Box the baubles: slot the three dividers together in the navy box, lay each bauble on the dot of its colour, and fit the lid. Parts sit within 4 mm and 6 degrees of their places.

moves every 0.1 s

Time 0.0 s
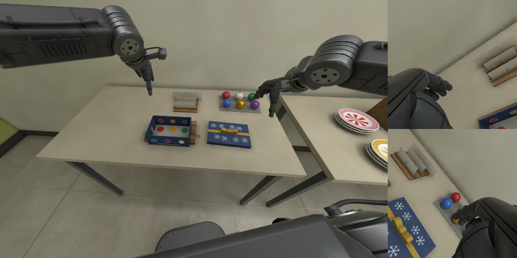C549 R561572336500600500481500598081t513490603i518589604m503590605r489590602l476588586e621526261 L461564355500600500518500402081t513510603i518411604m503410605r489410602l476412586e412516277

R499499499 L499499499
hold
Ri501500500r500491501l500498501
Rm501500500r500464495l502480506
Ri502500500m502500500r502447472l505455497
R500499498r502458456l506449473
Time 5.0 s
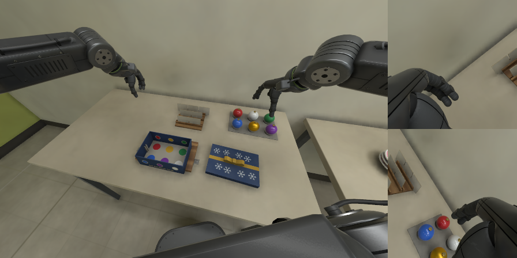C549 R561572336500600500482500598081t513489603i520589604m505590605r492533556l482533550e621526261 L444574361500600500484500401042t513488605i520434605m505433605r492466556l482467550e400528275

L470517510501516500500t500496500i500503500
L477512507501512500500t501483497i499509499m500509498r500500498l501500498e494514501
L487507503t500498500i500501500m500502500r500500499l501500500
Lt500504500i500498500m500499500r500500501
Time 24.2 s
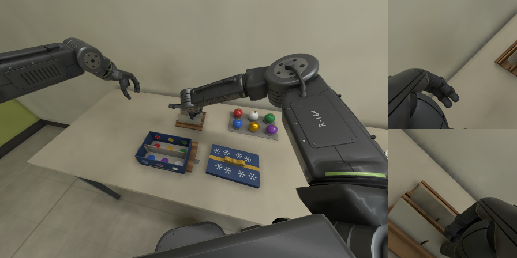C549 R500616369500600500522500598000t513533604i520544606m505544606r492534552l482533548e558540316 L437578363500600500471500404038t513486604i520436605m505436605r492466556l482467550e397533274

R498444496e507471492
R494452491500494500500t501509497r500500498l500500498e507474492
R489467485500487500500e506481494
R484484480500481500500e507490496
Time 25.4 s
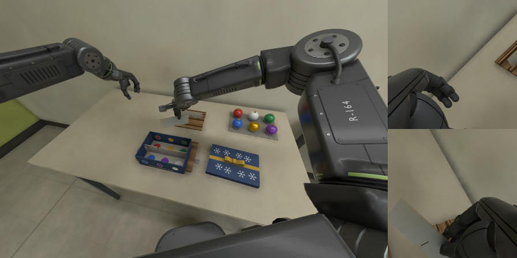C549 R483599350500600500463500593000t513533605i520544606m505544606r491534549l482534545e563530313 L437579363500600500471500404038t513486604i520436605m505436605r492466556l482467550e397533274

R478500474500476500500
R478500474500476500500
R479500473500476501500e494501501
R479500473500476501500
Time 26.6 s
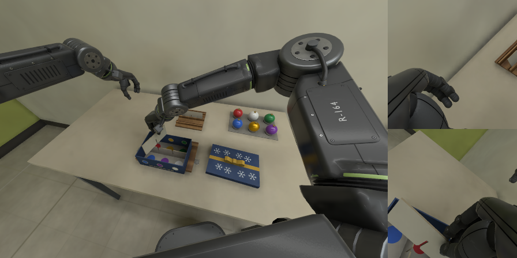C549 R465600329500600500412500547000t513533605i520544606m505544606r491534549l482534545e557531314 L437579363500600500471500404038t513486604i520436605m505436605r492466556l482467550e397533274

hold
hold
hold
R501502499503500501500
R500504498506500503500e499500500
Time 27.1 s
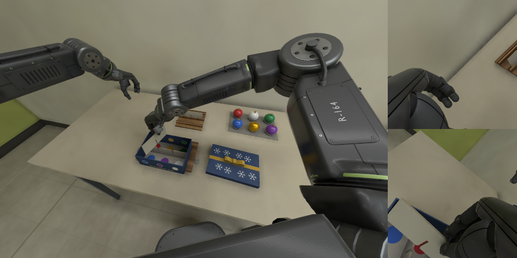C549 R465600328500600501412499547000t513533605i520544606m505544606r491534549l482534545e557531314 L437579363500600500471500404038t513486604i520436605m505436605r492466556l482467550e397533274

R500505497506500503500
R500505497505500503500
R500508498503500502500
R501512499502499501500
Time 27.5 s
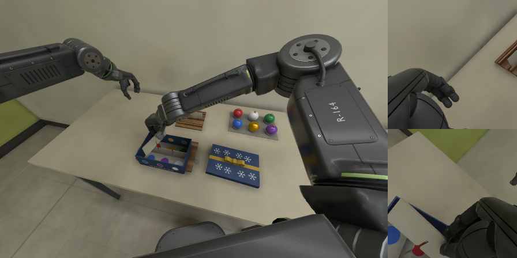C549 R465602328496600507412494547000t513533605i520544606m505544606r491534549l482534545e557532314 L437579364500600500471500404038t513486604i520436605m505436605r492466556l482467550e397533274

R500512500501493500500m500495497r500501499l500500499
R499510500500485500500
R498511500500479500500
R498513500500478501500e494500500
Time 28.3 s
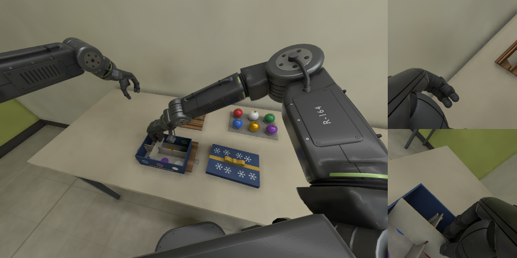C549 R463613329494600506402493521000t513533605i520544606m505544605r491535548l482534544e555537316 L437578363500600500471500404038t513486604i520436605m505436605r492466556l482467550e397533274

R501522499
R501515499
R501508499501500500500
hold
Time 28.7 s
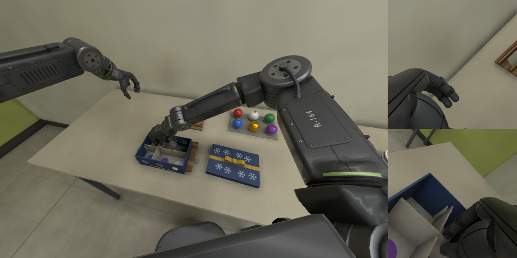C549 R464620329494600506402493521000t513533605i520544606m505544605r491535548l482534544e555542317 L437578363500600500471500404038t513486604i520436605m505436605r492466556l482467550e397533274

hold
hold
hold
Rt501504499i500497499m500498499
Rt499500500i500499500m500499500
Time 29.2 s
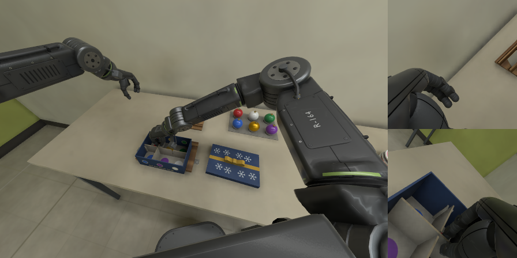C549 R464620329494600506402493521000t513533605i520544606m505544606r491535548l482534544e555542317 L437578363500600500471500404038t513486604i520436605m505436605r492466556l482467550e397533274

Rt500499500i500501500m500501500
Rt500499500i500502500m500502500
Rt500498500i500503500m500503500
Rt500497500i499503500m500503500
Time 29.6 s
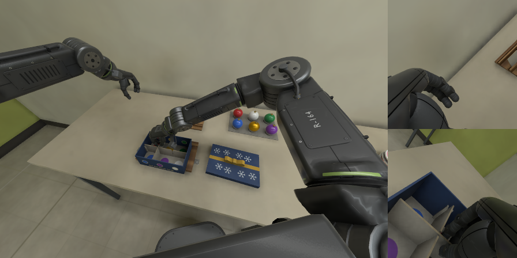C549 R464620329494600506402493521003t513531605i520546606m505546606r491535548l482534544e555542317 L437578363500600500471500404038t513486604i520436605m505436605r492466556l482467550e397533274

Rt500492500i499509500m500508500r500499502l500499502
Rt500492499i500510499m500510499r500498503l500499503
Rr500499505
Rm500504500
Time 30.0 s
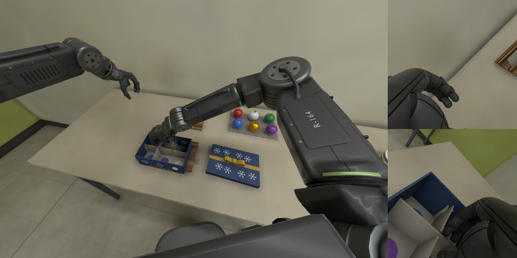C549 R464620329494600506402493521020t513523604i520555605m505556605r492534551l481533546e555542317 L437578363500600500471500404038t513486604i520436605m505436605r492466556l482467550e397533274

Rt500499500r500500502l501500501
Rr500500502l501500501
R501498499l500500501
R501495499r500500502l500500501
R501486499l500500501
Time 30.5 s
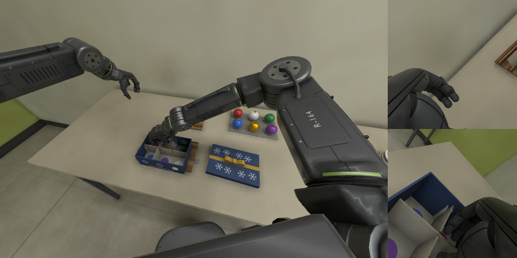C549 R464619329494600506402493521023t513522604i520557605m505557605r492534554l482533548e555542317 L437578363500600500471500404038t513486604i520436605m505436605r492466556l482467550e397533274

R501475499l500500501e500479496
R503468502500502500500l500500501e503474494
R508468508500507500500
R513475515499513500500l501500501
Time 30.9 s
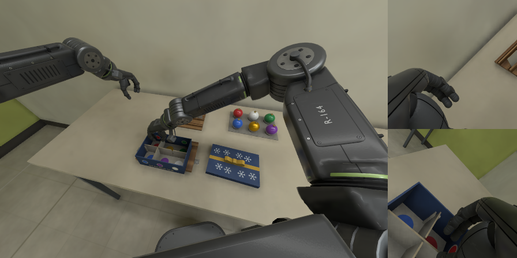C549 R464610330494600507403493523023t513522604i520557605m505557605r492534555l482533549e556534315 L437578363500600500471500404038t513486604i520436605m505436605r492466556l482467550e397533274

R516485519498518500500
R518493522498522500500
R519498524499523500500
R520499526499524500500
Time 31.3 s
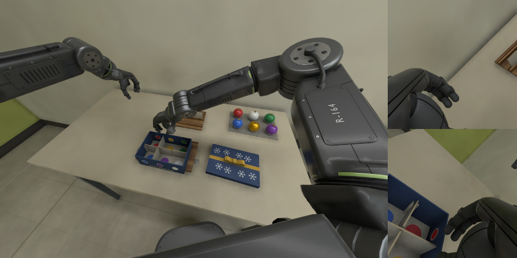C549 R470607337496600505411494545023t513522604i520557605m505557605r492534555l482533550e560533314 L437578364500600500471500404038t513486604i520436605m505436605r492466556l482467550e397533274

R521499527499524500500
R521499527499525500500e506503500
R522500527499525500500e505502500
R522500527499525500500e503501500
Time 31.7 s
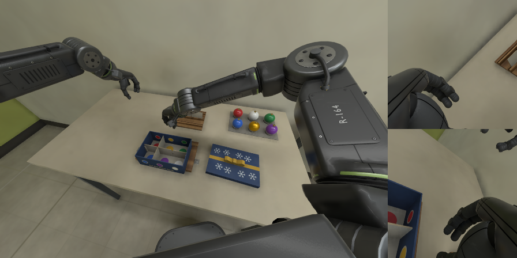C549 R477607347497600505427495569023t513522604i520557605m505557605r492534555l482533550e563535314 L437578363500600500471500404038t513486604i520436605m505436605r492466556l482467550e397533274

R521500527499524500500
R521499527499524500500
R521499527499524500500
R521499526499524500500
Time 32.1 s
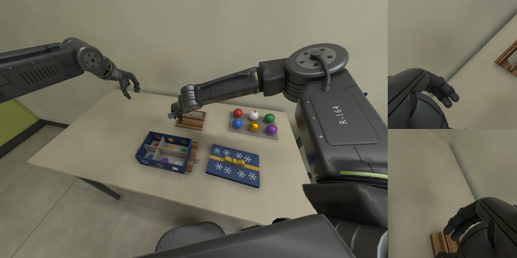C549 R484607356498600504450496586023t513522604i520557605m505557605r492534555l482533550e564535314 L437578363500600500471500404038t513486604i520436605m505436605r492466556l482467550e397533274

R521499526499524500500
R521499527499524500500
R521499527499524500500e491502502
R521500526499524499500
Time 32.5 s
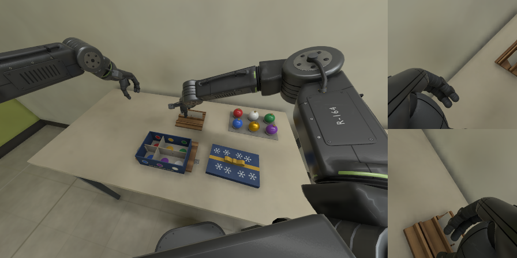C549 R491607365499600502476498597023t513522604i520557605m505557605r492534555l482533550e564537315 L437578363500600500471500404038t513486604i520436605m505436605r492466556l482467550e397533274

R520500525499525499500
R517500522499525500500
R514500518499524500500
R513502516499522500500
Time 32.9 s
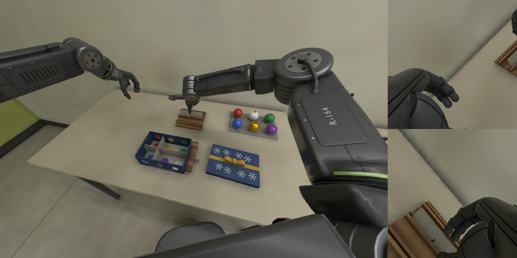C549 R497607373499600500504500600023t513522604i520557605m505557605r492534555l482533550e560538315 L437578363500600500471500404038t513486604i520436605m505436605r492466556l482467550e397533274

R514504517500518500500
R514509516500513500500
R513516514e492511503
R510516510
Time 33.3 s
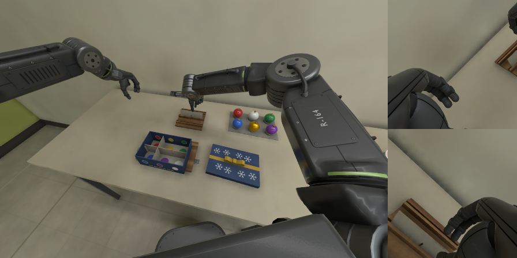C549 R501610379499600500522500598023t513522604i520557605m505557605r492534555l482533550e557541316 L437578363500600500471500404038t513486604i520436605m505436605r492466556l482467550e397533274

R505511505
R503505502
hold
hold
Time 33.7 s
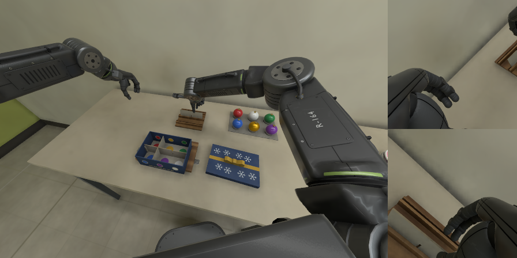C549 R503613381500600500522500598023t513522604i520557605m505557605r492534555l482533550e557542316 L437579363500600500471500404038t513486604i520436605m505436605r492466556l482467550e397533274

hold
R500504499t500505500i500496500m500495500
R500509499
R500513499i500496500m500494500
R500513499t500504500i500496500m500494500
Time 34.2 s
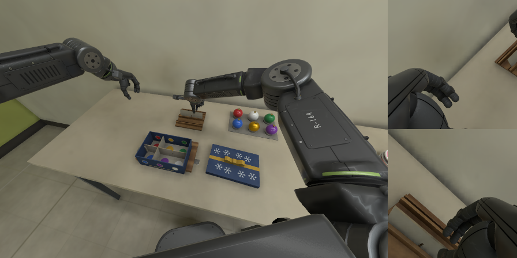C549 R502616381500600500522500598014t513526604i520553605m505552605r492534555l482533550e556544317 L437579363500600500471500404038t513486604i520436605m505436605r492466556l482467550e397533274

R501511499t500504500i500496500m500494500
R501507499t500504500i500495500m500494500
R501504499t500504500i500495500m500494500
Rt500504500i500495500
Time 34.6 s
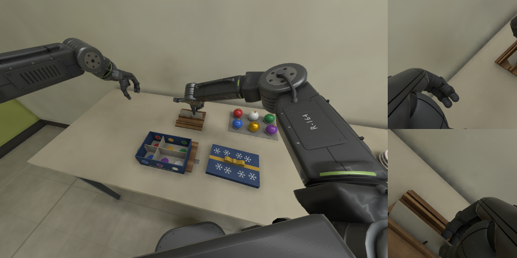C549 R502619381500600500522500598003t513531604i520548605m505545606r492534555l482533550e556546317 L437579363500600500471500404038t513486604i520436605m505436605r492466556l482467550e397533274

Rt500504500i500495500m500499499
Rt500502500i500499500m500498499
Rt500506498i499499499m499495498r500500499l500500499
R501498499t501507497i499498498m499494497r500500497l500500498
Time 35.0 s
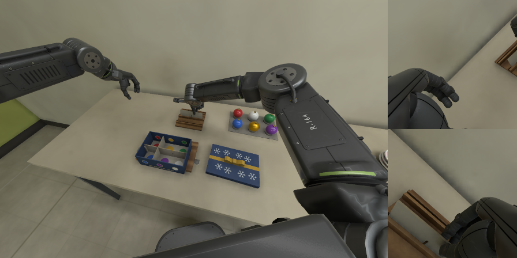C549 R502619381500600500522500598000t513532605i520545605m505544606r492534555l482533550e556546317 L437578363500600500471500404038t513486604i520436605m505436605r492466556l482467550e397533274

R501487499t501509497i499496499m499493498
R500472498i499497499l500500498
R498455493r500500498l501500498e504475496
R496446488m500494497r500500498
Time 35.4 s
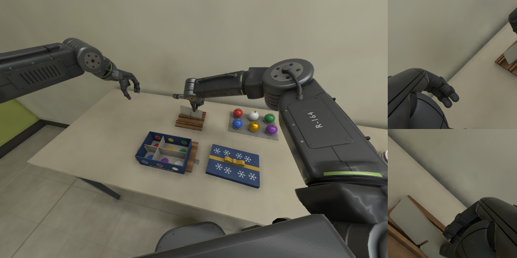C549 R502612380499600500522500598000t513532605i519544605m505542606r492533552l482533547e557542316 L437579363500600500471500404038t513486604i520436605m505436605r492466556l482467550e397533273

R495454482500494499500r500500498l500500498
R493469479500488499500
R492483476500481500500
R491491474500478500500t499508497r500501498l500501499
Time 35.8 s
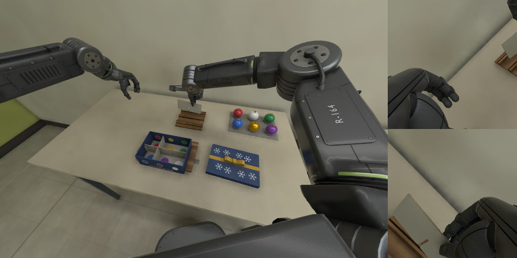C549 R500600374500600501511499599000t513532605i519545605m506542606r492533550l482533545e561534314 L437578363500600500471500404038t513486604i520436605m505436605r492466556l482467550e397533274

R490496470499476500500
R488498467499476500500e514495496
R487500464499476500500e514496496
R487500463500476500500e512496496
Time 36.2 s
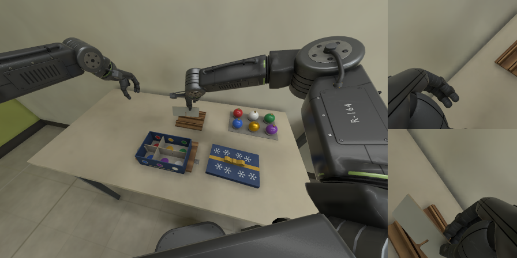C549 R496599364500600500483500599000t513532604i519545605m506542606r492534549l482534544e567532313 L437578363500600500471500404038t513486604i520436605m505436605r492466556l482467550e397533274

R487500463500476500500i500497499r500501499e512497496
R487500463500476500500e510498497
R487500463499476500500e508500498
R487500463499476501500e508500498
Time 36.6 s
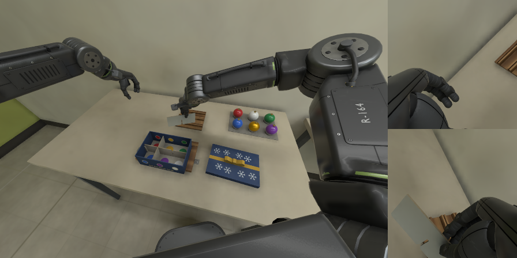C549 R491599352501600501456500590000t513532604i520545605m506542606r492535548l482534544e571531311 L437578363500600500471500404038t513486604i520436605m505436605r492466556l482467550e397533274

R486500463499476501500
R487500463499476501500
R487500463500476500500
R487500464500476500500
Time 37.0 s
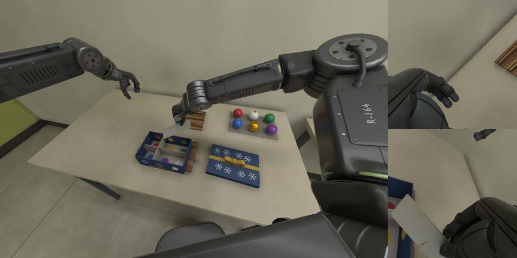C549 R487599339500600500433500574000t513532604i520545605m506542606r492535548l482534544e573531311 L437578363500600500471500404038t513486604i520436605m505436605r492466556l482467550e397533274

R487500464500476500500
R487500465500477500500e497497500
R489500470499480500500
R492500477499485500500
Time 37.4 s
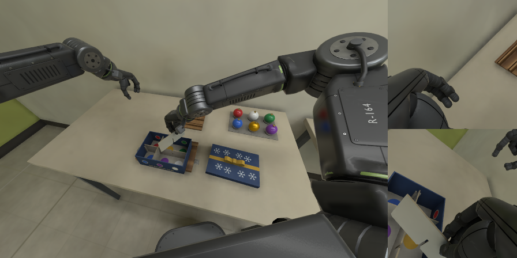C549 R482599328500600501416500554000t513532604i520545605m506542606r492535548l482534544e573530311 L437578364500600500471500404038t513486604i520436605m505436605r492466556l482467550e397533274

R496500486499491500500
hold
hold
hold
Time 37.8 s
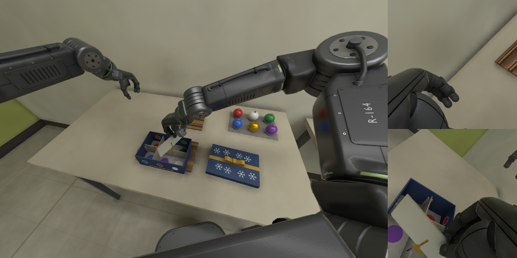C549 R481599325500600500412500547000t513532604i520545605m506542606r492535548l482534544e572530311 L437578364500600500471500404038t513486604i520436605m505436605r492466556l482467550e397533274

hold
R500502498503495503500
R499505498506490505500
R500506497507488506500
R500505498505490505500
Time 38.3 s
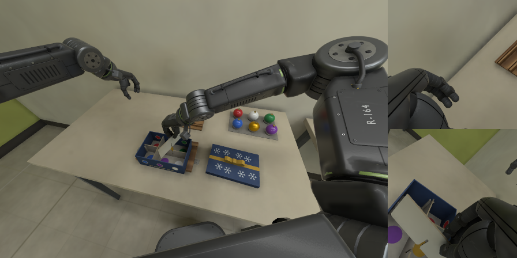C549 R481601325496600505408495539000t513532604i520545605m506542606r492535548l482534544e574532311 L437578364500600500471500404038t513486604i520436605m505436605r492466556l482467550e397533274

R500508498503494503500
R500511499501496502500
R499513499501491501500
R498511500500484500500
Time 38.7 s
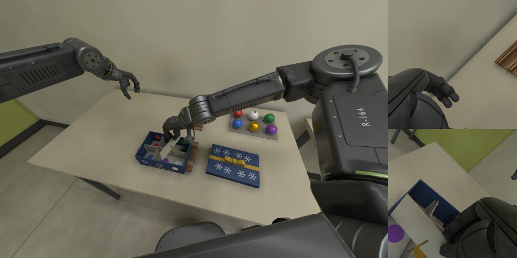C549 R480604325493600506406491532000t513532604i520545605m506542606r492535548l482534544e575535312 L437578364500600500471500404038t513486604i520436605m505436605r492466556l482467550e397533274

R498511500500479500500
R497512501500478501500e488499503
R498518501501484501500e491505504
R498524500i499498500m499495497
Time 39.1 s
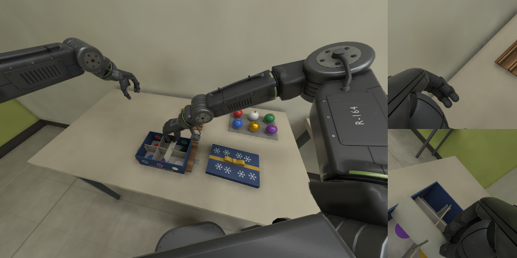C549 R479609325491600504401491509000t513532604i520545605m506542606r492535548l482534544e572534312 L437578364500600500471500404038t513486604i520436605m505436605r492466556l482467550e397533274

R500528499
R500528498e495520506
R501523498e499522505
R501515499e502518503
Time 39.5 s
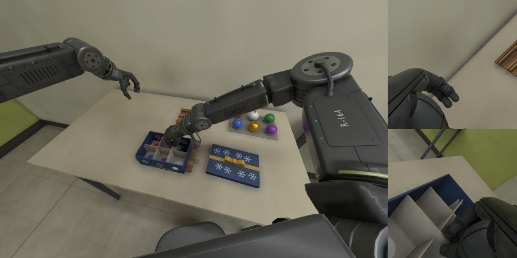C549 R479618325491599505401491506000t513532604i520545606m505542606r492535548l482534544e571540314 L437578364500600500471500404038t513486604i520436605m505436605r492466556l482467550e397533274

R501508499e500514502
hold
hold
hold
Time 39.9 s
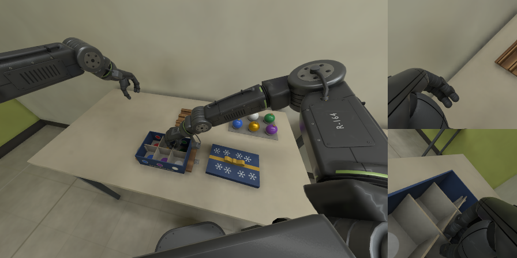C549 R479620325491599505401491506000t513532604i520545606m505542606r492535548l482534544e571543314 L437578364500600500471500404038t513486604i520436605m505436605r492466556l482467550e397533274

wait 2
Rt499504499i500499500m500497499
Rt499500500i500499500m500499500
Rt500499500i500501500m500501500
Rt500499500i500502500m500502500
Rt500498500i500503500m500503500
Rt500497500i500503500m500503500
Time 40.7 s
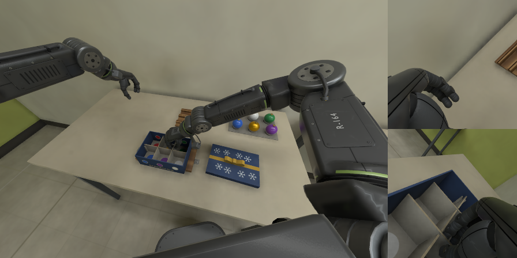C549 R479620325491599505401491506003t513530605i520547606m505544606r492535548l482534544e571543314 L437578364500600500471500404038t513486604i520436605m505436605r492466556l482467550e397533274

Rt500492499i500509499m500511499r500499502l500500501
Rt500487499i500513499m500515499r500498503l500500503
Rt500490500r500499505l500499503
Rt500495500i500506500m500507500l500500503
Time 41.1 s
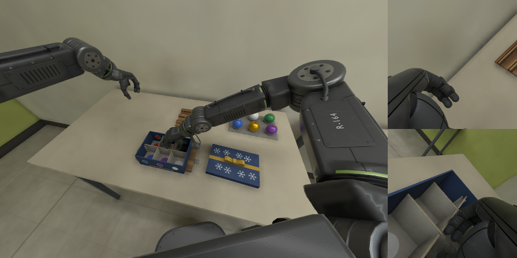C549 R479620325491599505401491506027t512519604i520559605m505558605r492533551l482534547e571543314 L437578363500600500471500404038t513486604i520436605m505436605r492466556l482467550e397533274

Rr500500502
Rr500500502l500500501
R500498499r500500502l501499502
R500494499
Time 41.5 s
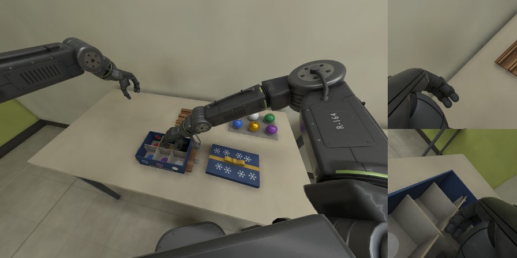C549 R479620325491599505401491506030t513518604i520560605m505561605r492534555l482533549e571543314 L437578363500600500471500404038t513486604i520436605m505436605r492466556l482467550e397533274

R500488499
R501481498
R505473501500501500500
R513465505500503500500
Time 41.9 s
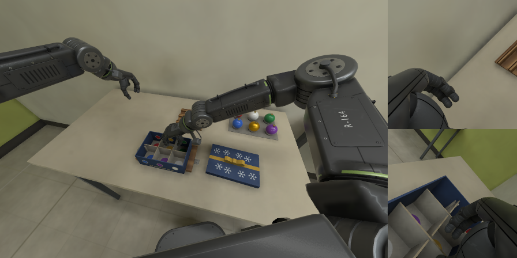C549 R480613326491599505401491507030t513518604i520560605m505561605r492534555l482533550e573540313 L437578363500600500471500404038t513486604i520436605m505436605r492466556l482467550e397533274

R525466511499505499500
R537473517499507499500e534492485
R544482522499508499500e539497483
R547487523499509499500e536502483
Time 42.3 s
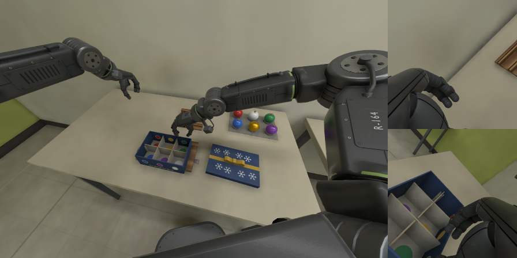C549 R492604332492600505402492515030t513518604i520560605m505561605r492534555l482533550e583536309 L437578364500600500471500404038t513486604i520436605m505436605r492466556l482467550e397533274

R542490521499508499500e532504484
R533493516499506499500e523505488
R522495510499504499500
hold
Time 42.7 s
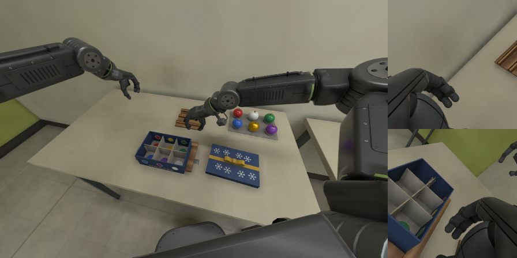C549 R502602337493600504403493522030t513518604i520560605m505561605r492534555l482533550e593538304 L437578364500600500471500404038t513486604i520436605m505436605r492466556l482467550e396533274

hold
hold
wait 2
Rt500497501i500504501m500497498
Rt500489502i498514502m499486489
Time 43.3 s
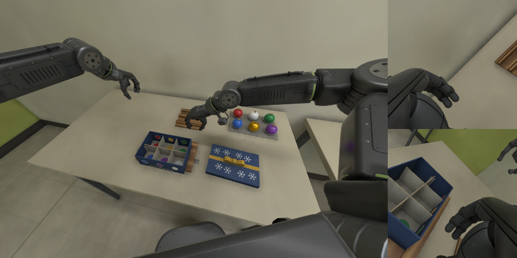C549 R503602337494600504403493522032t512516605i520563606m505558604r492534555l482533550e593538303 L437578364500600500471500404038t513486604i520436605m505436605r492466556l482467550e397533274

Rt500479501i496522500m499478474
Rt500477498i495522497m500481467
Rt500483497i495514497m501491473
Ri497507498
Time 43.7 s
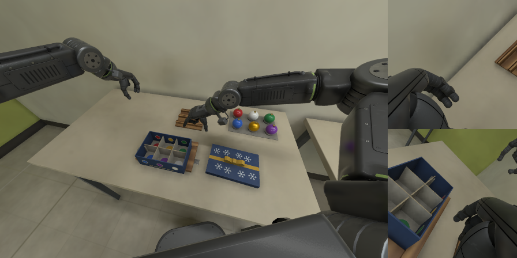C549 R503602337494600504403493522058t512491604i514588604m505536568r492534555l482533550e593538303 L437578364500600500471500404038t513486604i520436605m505436605r492466556l482467550e397533274

Rm501499494
Rm500500496
R502499500t500507501i499497501
R511500504500502500500t500511501i499492501
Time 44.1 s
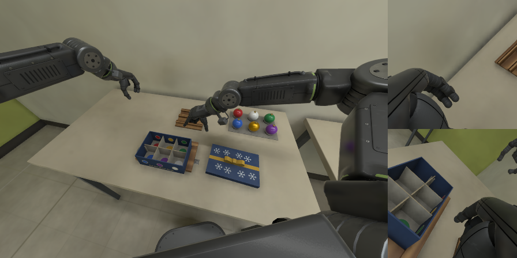C549 R503602338494600504403493522055t512494604i513586605m505536563r492534555l482533550e594538303 L437578364500600500471500404038t513486604i520436605m505436605r492466556l482467550e397533274

R522501510500504499500t500513501i500488501
R534502517499507499500t500512500i500489500
R543503521499508498500t500512500i500490500
R548503523499509498500t500513500i500489500e522508484
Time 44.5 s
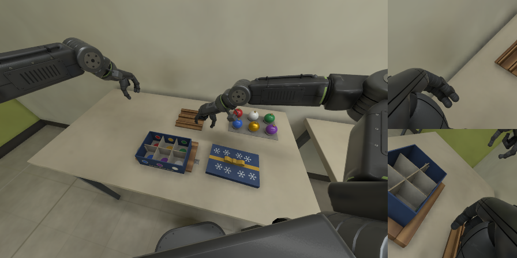C549 R514603344495600503405494530032t512509605i512571606m505536563r492534555l482533550e599540300 L437578364500600500471500404038t513486604i520436605m505436605r492466556l482467550e397533274

R550503524499510498500t500512500i500489500e520507484
R550503525499510499500t500510500i500489500e518507485
R550504525499510498500t500502499i500496499m500500499
R550503525499510498500t500498500i500497500m500501500
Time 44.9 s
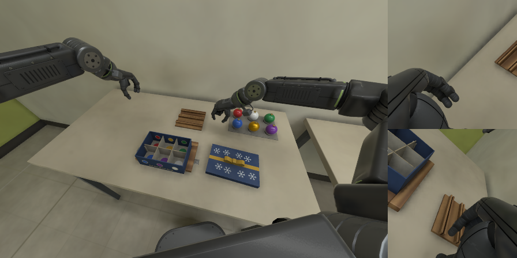C549 R531604352497600502409496541017t512519604i513560605m505536562r492534555l482533550e606543294 L437578364500600500471500404038t513486604i520436605m505436605r492466556l482467550e396533274

R550503525499510498500t500499500i500499500
R550504525499510498500t501504499i501494499m500500499l500500499
R549505524499510498500t500502500i500498500m500499500l500499500
R545507522499509498500t500501500i500498500l500500501e504505496
